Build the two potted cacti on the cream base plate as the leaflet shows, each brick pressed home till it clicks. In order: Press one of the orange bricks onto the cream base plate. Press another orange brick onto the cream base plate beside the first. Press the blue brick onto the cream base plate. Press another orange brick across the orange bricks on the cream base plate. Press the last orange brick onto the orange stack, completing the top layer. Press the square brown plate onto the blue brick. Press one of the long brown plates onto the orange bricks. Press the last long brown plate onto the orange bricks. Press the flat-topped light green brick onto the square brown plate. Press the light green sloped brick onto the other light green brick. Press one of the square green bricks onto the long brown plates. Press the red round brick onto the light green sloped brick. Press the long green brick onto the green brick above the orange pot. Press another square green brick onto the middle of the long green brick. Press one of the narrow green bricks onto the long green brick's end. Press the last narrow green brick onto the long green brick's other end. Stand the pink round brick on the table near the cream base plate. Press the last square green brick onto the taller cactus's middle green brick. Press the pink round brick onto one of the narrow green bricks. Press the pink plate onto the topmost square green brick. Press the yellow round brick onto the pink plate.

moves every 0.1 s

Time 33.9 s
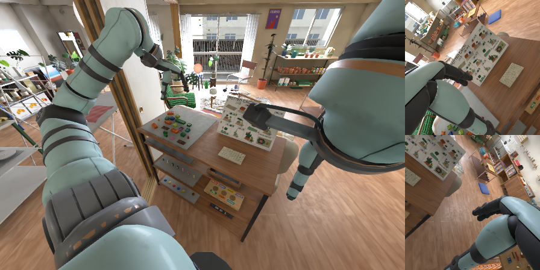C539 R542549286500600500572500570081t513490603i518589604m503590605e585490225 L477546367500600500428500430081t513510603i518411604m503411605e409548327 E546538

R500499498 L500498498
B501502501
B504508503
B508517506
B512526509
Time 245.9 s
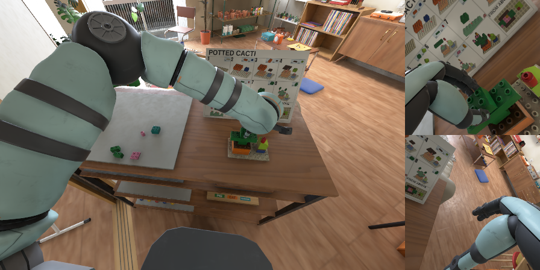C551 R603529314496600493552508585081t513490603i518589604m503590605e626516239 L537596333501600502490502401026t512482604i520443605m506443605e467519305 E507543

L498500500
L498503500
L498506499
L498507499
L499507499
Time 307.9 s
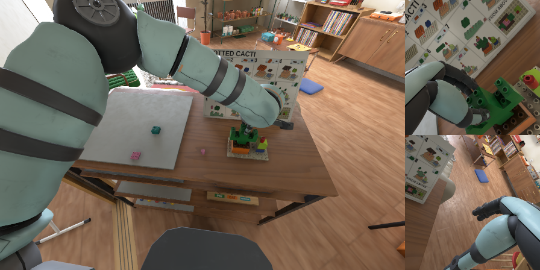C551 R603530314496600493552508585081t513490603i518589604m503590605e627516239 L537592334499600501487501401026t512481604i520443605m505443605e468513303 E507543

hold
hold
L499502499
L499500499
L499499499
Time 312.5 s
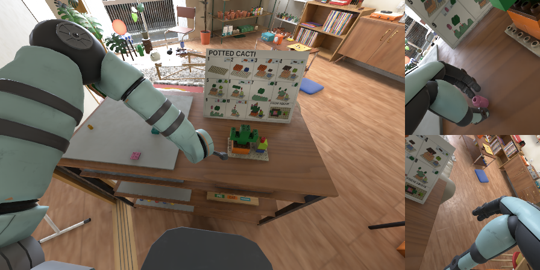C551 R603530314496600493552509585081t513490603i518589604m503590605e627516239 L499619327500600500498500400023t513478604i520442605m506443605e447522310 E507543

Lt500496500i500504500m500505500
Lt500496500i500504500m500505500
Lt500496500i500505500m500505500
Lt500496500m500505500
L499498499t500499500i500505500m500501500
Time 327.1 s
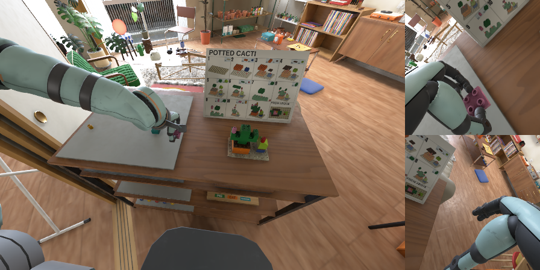C551 R603529314496600493552508585081t513490603i518589604m503590605e627516239 L479592328504600492489493401018t514483591i514444592m505462553e406513296 E507543

L549487504499501498500e546490518
L550488504499501498500e546491515
L550488504e545494512
L549488504500500498500t498498499e544496509
L549488504499500497500
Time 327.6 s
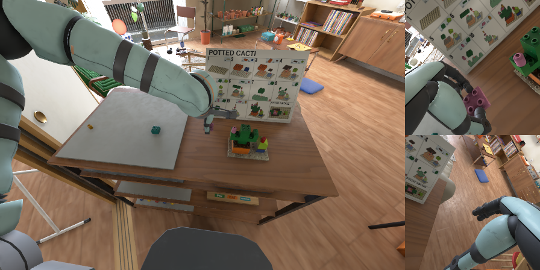C551 R603530314496600493552508585081t513490603i518589604m503590605e627516239 L507586330506599490488490401018t513483591i514444592m505462553e431508304 E507543

L549487504
L547488504500501498500
L545490504500501498500
L540496504500501498500
L533502503500501498500
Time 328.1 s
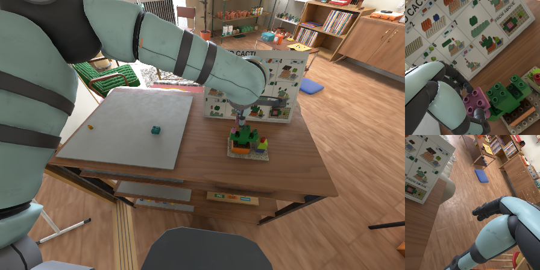C551 R603530314496600493552508585081t513490603i518589604m503590605e626516239 L532583332508599487486489402018t513483592i514444592m505462553e453510305 E507543

L521510502500500498500
L510514502
L502511501
L498506500
L498503499
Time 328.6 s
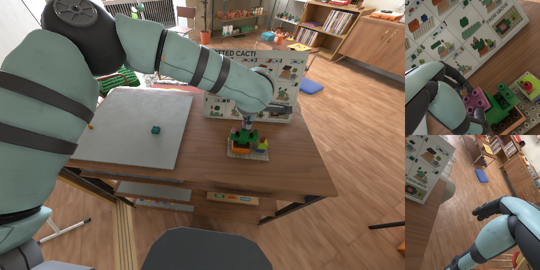C551 R603530314496600493552508585081t513490603i518589604m503590605e626516239 L537588333509599487486489402018t513483592i514444592m505462553e460515306 E507543

L499501499
L499500500
hold
L498499499
hold
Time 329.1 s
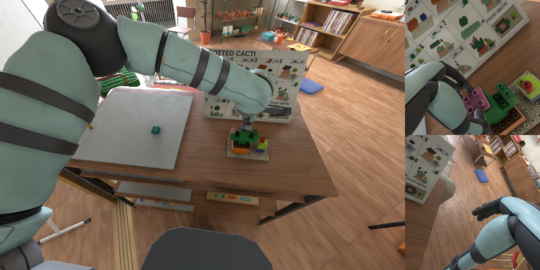C551 R603530314496600493552509585081t513490603i518589604m503590605e626516239 L537589333510599487486489402018t513483592i514444592m505462553e460516306 E507543

hold
hold
L499500500500499499500
L499501500499497498500
L499501500499496497500
L499501500499497498500
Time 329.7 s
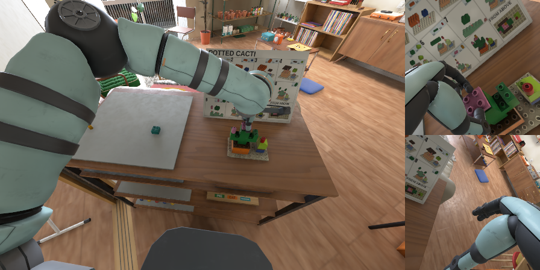C551 R603530314496600493552509585081t513490603i518589604m503590605e626516239 L537590334513598487490488401018t513483592i514444592m505462553e460516306 E507543

L499501500500498499500
L499501499
L499500499
L498500500
L498500499
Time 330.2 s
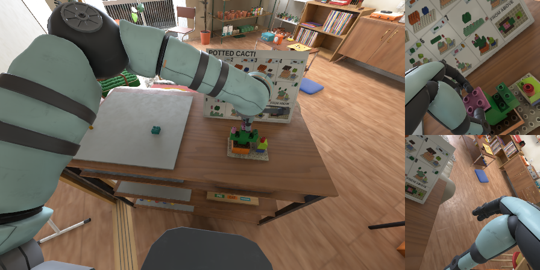C551 R603530314496600493552508585081t513490603i518589604m503590605e626516239 L537591334514598487491488401018t513483591i514444592m505462553e460517307 E507543

L497500499
L498500498
L499500497
L499500498
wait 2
L499499499t500499499i501503499
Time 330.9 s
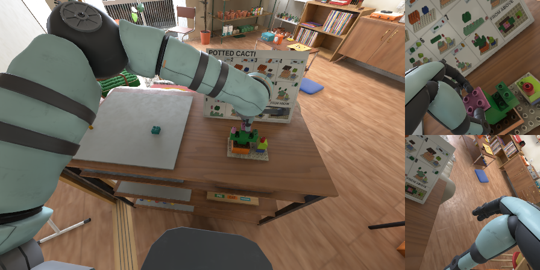C551 R603530314496600493552508585081t513490603i518589604m503590605e626516239 L537591334514598487491488401018t513483591i515444592m505462553e460517307 E507543

L499498499t501500500i500501500
L499497499t500501500i500499500
L499496499501500500500t500502500i500498500
L499495498504501504500t499503500i499497500
L499493497507503507500t499504500i499494500m500500501
L499492496508504508500t500502499i499494499m500501505
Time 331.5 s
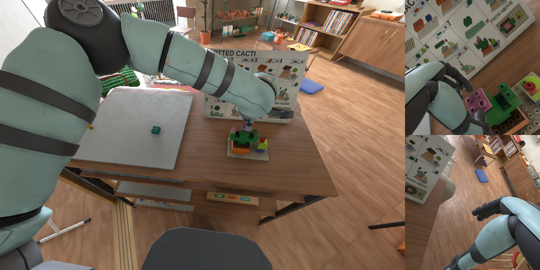C551 R603530314496600493552508585081t513490603i518589604m503590605e626516239 L537589333506600494489495401024t512487591i514439592m505462553e462515305 E507543

L498493497508503508500t501499499m500500505
L498496498506502505500m500500505
L499498498502501502500i500499500m500500505
hold
Lm500501503
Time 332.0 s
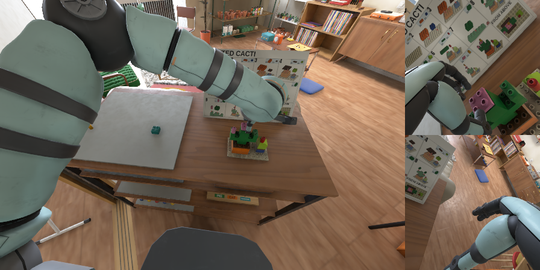C551 R603530314496600493552509585081t513490603i518589604m503590605e626516239 L537588333500600500487500401023t513486590i513436591m505463561e465512303 E507543

Lt500498500i500503500
L499498499t501495500i501505500
hold
L498498499i501505500
L498499499i500505500
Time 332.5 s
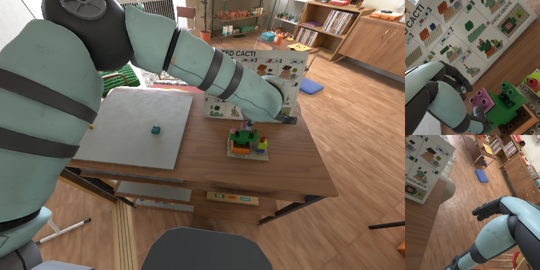C551 R603530314496600493552508585081t513490603i518589604m503590605e626516239 L537588333500600500487500401015t514481590i515442591m505464562e465512303 E507543

L498500499t500498500
Lt500498500i500505500
L498499499t500497500i500505500
Lt500496500
Lt501496500i501505500
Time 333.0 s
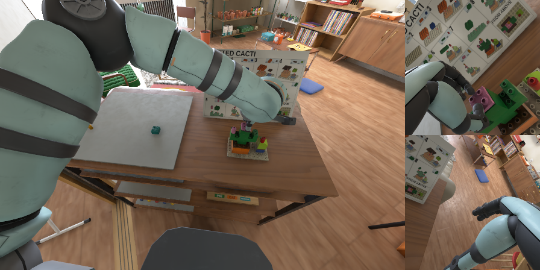C551 R603530314496600493552508585081t513490603i518589604m503590605e626516239 L536588333500600500487500401008t514477591i515448591m505464562e465512303 E507543

L498499500t501496500i501505500
Lt500497500
L498499499t500497500i500505500
L498502499t500497500i500505500
L499506499t500497500i500505500
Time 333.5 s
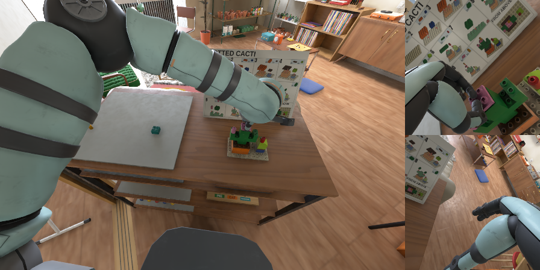C551 R603530314496600493552508585081t513490603i518589604m503590605e626516239 L536589333500600500487500401000t515472590i516455592m505464562e465513303 E507543

L499507499t500496500
L499508499
L499508499t500496500
L499507500
L499507500
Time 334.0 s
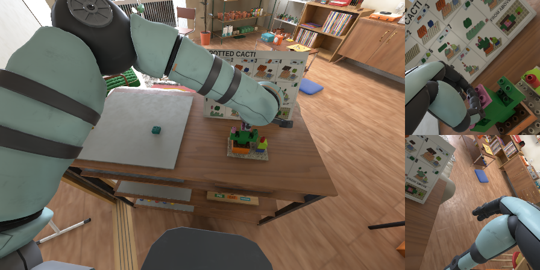C551 R603530314496600493552508585081t513490603i518589604m503590605e627516240 L536591334500600500487500401000t515468588i516458591m505464562e466514305 E507543

L499506501t499498502
L499500501
L499494501
L499486500t499497502
L498480498t500498500
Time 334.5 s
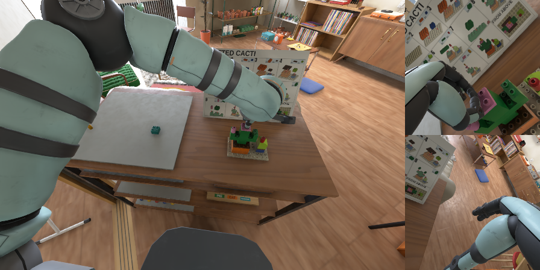C551 R603530314496600493552509585081t513490603i518589604m503590605e626516238 L536587333500600500487500401000t514466591i516457592m505464562e464512303 E507543

L498484497t501497498i501504497
Lt501495496i501507495m500500498
Lt501493495i502509494m500500497
Lt501493496i501508495
Lm500500497
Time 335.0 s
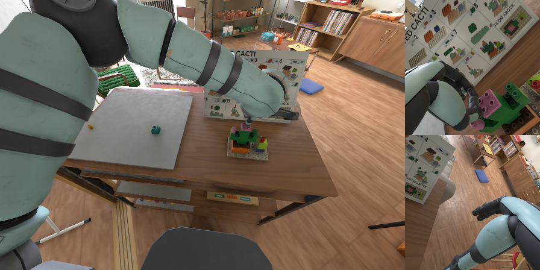C551 R603530314496600493552509585081t513490603i518589604m503590605e626516239 L536585333500600500487500401000t514466590i517458591m505464559e464511303 E507543

Lm500500497
Lt502495498i501505498m500500498
Lt501502505i499494508m500501509
Lt497520514i499473515m499491531
Lt494537514i502461513m499467545
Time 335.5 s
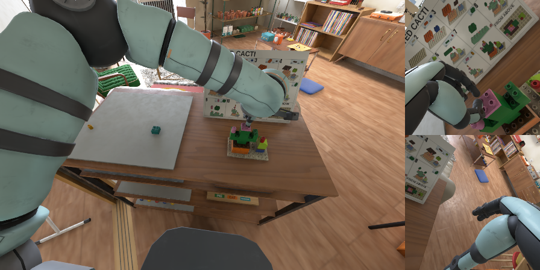C551 R603530314496600493552508585081t513490603i518589604m503590605e626516239 L536584333500600500487500401008t514474599i517444604m504463577e464511303 E507543

Lt497541508i503460504m500447537
Lt500528501i503475498m501454519
Lt502515498m501477505
Lm501490499
hold
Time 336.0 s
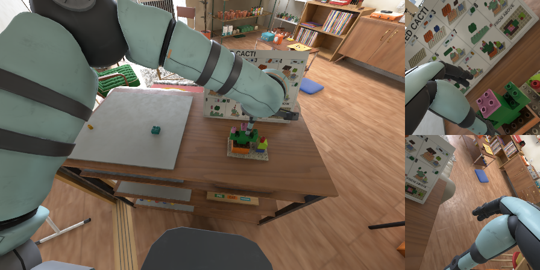C551 R603530314496600493552508585081t513490603i518589604m503590605e626516239 L536585333500600500487500401081t512510603i520411604m505413606e464511303 E507543

L499493499t500493501i500509501m500504499
L499484499t500487501i500515501m500512500
L492479500t500484501i500514501m500512500
L480480502t500488500i500512500m500512500
L466488505t500488500i500512500m500512500
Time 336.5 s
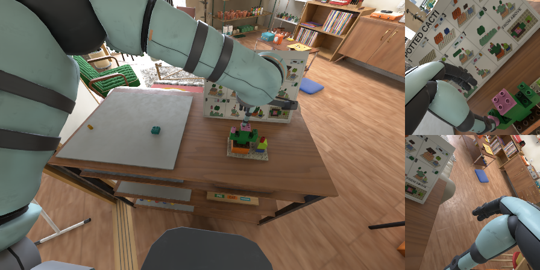C551 R603530314496600493552509585081t513490603i518589604m503590605e626516239 L530577334500600500486500401055t512494604i520428605m505426605e459506302 E507543

L454498507t500493500i500504500m500511500
L447505508t500494500i500505500m500505500
L445508508499499500500t500499500i500501500m500500499e455500501
L445508508t500495500i500504500m500501500e455502498
L445507508500499501500t500499500i500502500m500502500e453507497
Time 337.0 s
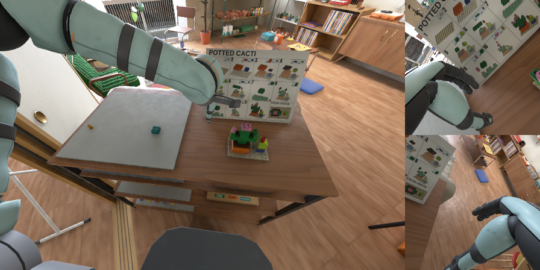C551 R603529314496600493552509585081t513490603i518589604m503590605e627516239 L499580339500600500487500401039t512486605i520435606m505434605e428506302 E507543

L445508508t500497500i500502500m500502500e452510495
L445508508t501492499i500504499m500505499e454510491
L445508508t501500500i500499500m500501500
L446508508t500502500i500499500
L446508508500499500500
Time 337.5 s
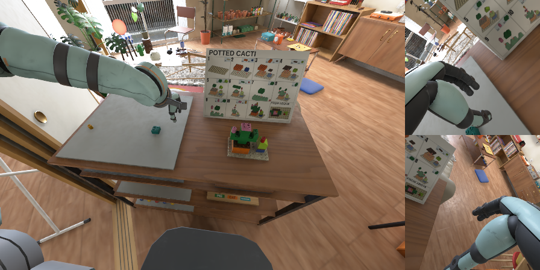C551 R603530314496600493552509585081t513490603i518589604m503590605e627516239 L472585344500600500488500401036t513485604i520436605m505436605e407511296 E507543

L446508508
L446508509
L446508508
L446508508
L446507508500499501500e478508477
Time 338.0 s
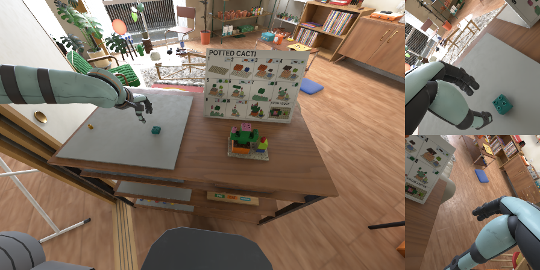C551 R603530314496600493552508585081t513490603i518589604m503590605e627516239 L442591349500600500489500401038t513486604i520436605m505436605e387519282 E507543

L447507508e482506478
L447508508e484508480
L446508509500499500500e487508483
L446507508
L447508508
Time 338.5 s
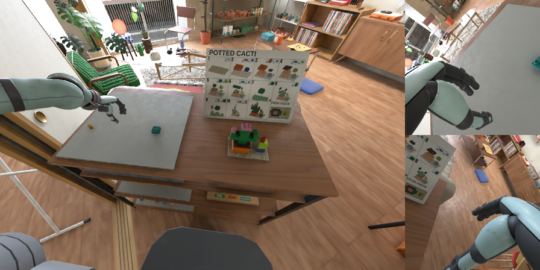C551 R603529314496600493552508585081t513490603i518589604m503590605e627516239 L412596354500600500490500401038t513486604i520436605m505436605e378523271 E507543

L447507508
L447507508
L447508508
L447508508
L448507508
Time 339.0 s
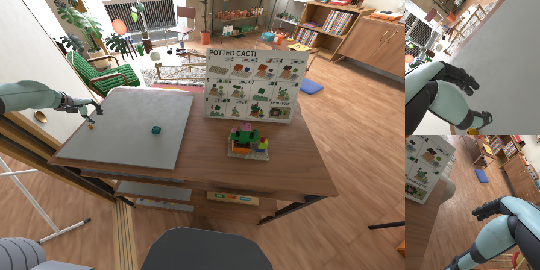C551 R603529314496600493552508585081t513490603i518589604m503590605e627516239 L382601359501600500490500400038t513486604i520436605m505436605e376527268 E507543

L453508507501499501500
L461510506
L471512504
L484515502500500500500
L493512500
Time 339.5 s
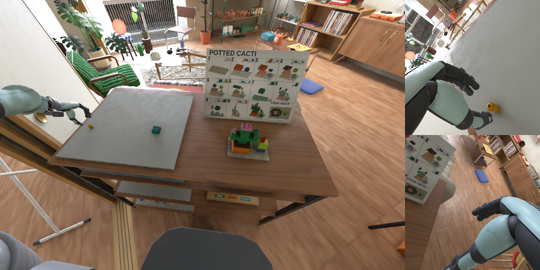C551 R603529314496600493552508585081t513490603i518589604m503590605e627516239 L366608362501600500491500400038t513486604i520436605m505436605e377534273 E507543

L498505499
hold
hold
hold
hold
L501498500
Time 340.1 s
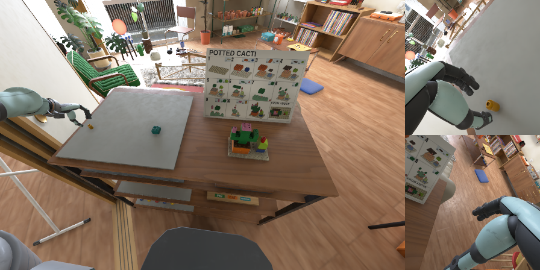C551 R603529314496600493552508585081t513490603i518589604m503590605e627516239 L366609362500600500491500400038t513486604i520436605m505436605e376535274 E507543

L502498500
L502498499
hold
hold
L501506498t500497500i500503500m500502500
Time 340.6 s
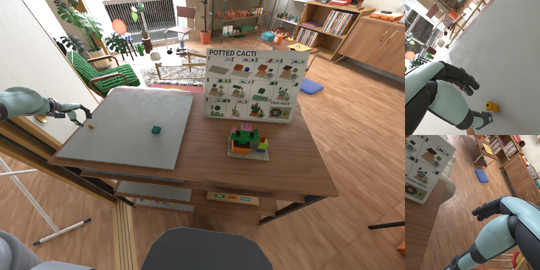C551 R603529314496600493552508585081t513490603i518589604m503590605e627516239 L366609362500600500491500400038t513486604i520436605m505436605e377535274 E507543

L501514498t500498500i500501500m500501500
L501514499t500493499i500503499m500503499
L501511499t500497500i500503500m500503500
L500507498t500496500m500502500
L500503499t500500501i500500501
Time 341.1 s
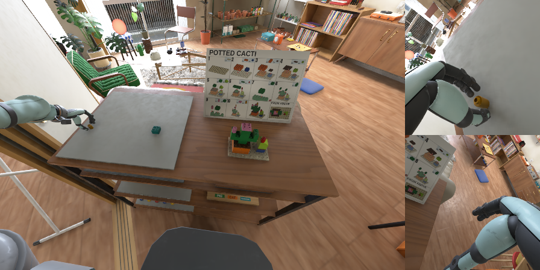C551 R603529314496600493552508585081t513490603i518589604m503590605e627516239 L366616361501600500491500400029t513481604i520440605m505439605e377539275 E507543

L501501499t500498500i500501500m500501500
Lt500501500
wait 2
L500498499t500495500i500505500m500504500
L500498498t500495500
Lm500504500
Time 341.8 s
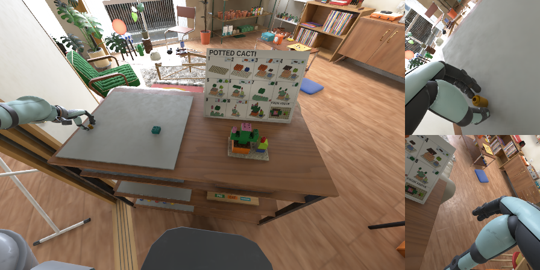C551 R603529314496600493552508585081t513490603i518589604m503590605e627516239 L366617361500600500491500400023t513478604i520443605m505443605e377539275 E507543

Lt500496500i500505500m500504500
Lt500496500i500505500m500504500
Lt500496500i500505500m500504500
Lt500496500i500505500m500504500
Lt500496500i500505500m500504500
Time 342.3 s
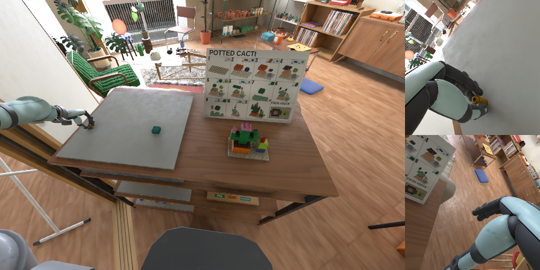C551 R603529314496600493552508585081t513490603i518589604m503590605e627516239 L366617361500600500491500400012t513473605i520450606m505448605e377539275 E507543

Lt499500500i500501500m500504501
L501496499t500498499i500502499m501500500
L500487499t500494498i499503499m500501499
L500478499t501489497i499505499m500503498
L503471498t501491498i499504499
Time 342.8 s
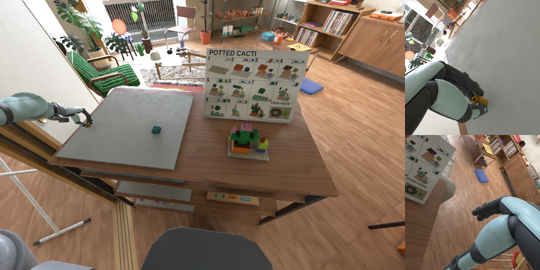C551 R603529314496600493552508585081t513490603i518589604m503590605e627516239 L366612361500600500491500400010t513472604i520451606m506449605e376537274 E507543

L507468498i499505498
L518466496
L531466494t501491497
L543474492500501500500m499504498
L551483492t502489497m499505498
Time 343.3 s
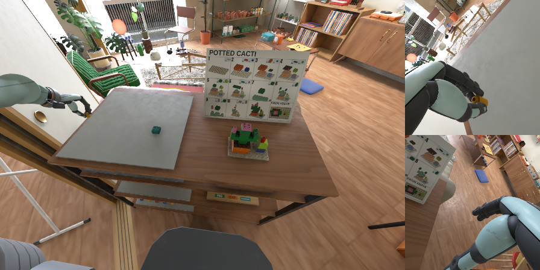C551 R603529314496600493552508585081t513490603i518589604m503590605e627516239 L379596359500600500491500400009t513472604i520451605m505449605e375528267 E507543

L553489491i499506498e502491499
L554491491e504491503
L554492491t501490497
L554493490
L554492490499501500500
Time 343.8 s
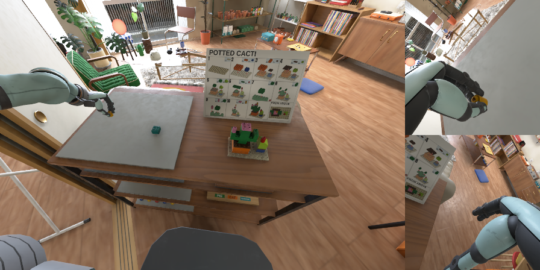C551 R603529314496600493552508585081t513490603i518589604m503590605e627516239 L408592355500600501490500400008t513471604i521452605m505450605e377524268 E507543

L554492490
L554492491500501499500
L554492491e516492523
L554492491e519491525
L553492490e523491527
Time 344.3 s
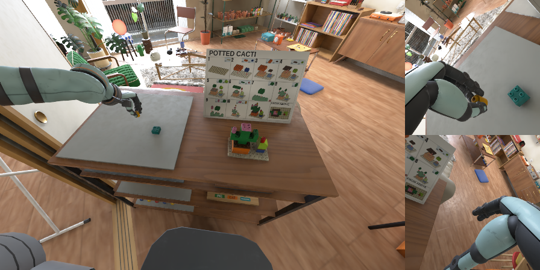C551 R603530314496600493552508585081t513490603i518589604m503590605e627516239 L438588351500600500489500401008t513471604i521452605m505450605e384520279 E507543

L553493490e526491528
L553492491500501499500e530490528
L553492491
L552492491500501500500
L552492491
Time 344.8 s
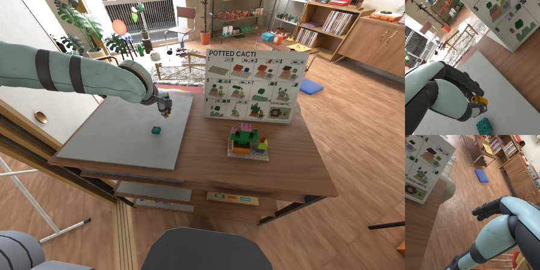C551 R603530314496600493552508585081t513490603i518589604m503590605e627516239 L468585346500600500488500401008t513471604i521452605m505450605e401515294 E507543

L553492490
L553492490
L552492491e548490515
L552492491500501499500
L552492490
